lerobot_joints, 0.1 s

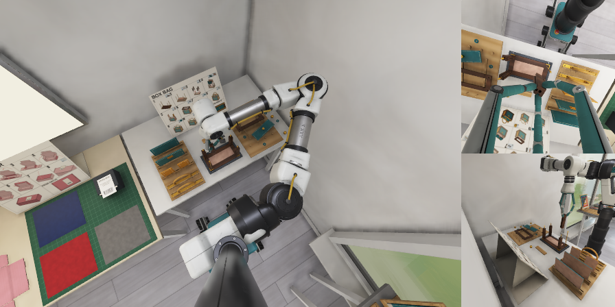R joints 103 53 -101 139 94 -84 9, 407 -149 267, 0 1 -100, 24 97 1, 16, tips 0 -10 199, 14 8 200, -14 8 200. Torso joints 463. Base. Camera 27 -37 1156, 31 -18 -93, -50 -87 0
{"j1.pos": 102.6, "j2.pos": 52.8, "j3.pos": -100.8, "j4.pos": 138.7, "j5.pos": 94.0, "j6.pos": -83.7, "j7.pos": 9.1, "grip.pos": 9, "thumb_x.pos": 0.0, "thumb_y.pos": -10.0, "thumb_z.pos": 198.7, "index_x.pos": 14.2, "index_y.pos": 8.2, "index_z.pos": 199.9, "middle_x.pos": -14.3, "middle_y.pos": 8.1, "middle_z.pos": 199.8, "t1.pos": 462.9, "forward.pos": 0.0, "left.pos": 0.0, "turn_left.pos": 0.0}

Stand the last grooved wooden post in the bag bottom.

{"j1.pos": 101.7, "j2.pos": 49.0, "j3.pos": -100.3, "j4.pos": 140.6, "j5.pos": 93.9, "j6.pos": -82.8, "j7.pos": 3.8, "grip.pos": 1, "thumb_x.pos": 0.0, "thumb_y.pos": -5.4, "thumb_z.pos": 197.2, "index_x.pos": 4.7, "index_y.pos": 3.9, "index_z.pos": 196.5, "middle_x.pos": -4.5, "middle_y.pos": 3.7, "middle_z.pos": 196.5, "t1.pos": 463.1, "forward.pos": -0.1, "left.pos": 0.1, "turn_left.pos": 0.0}
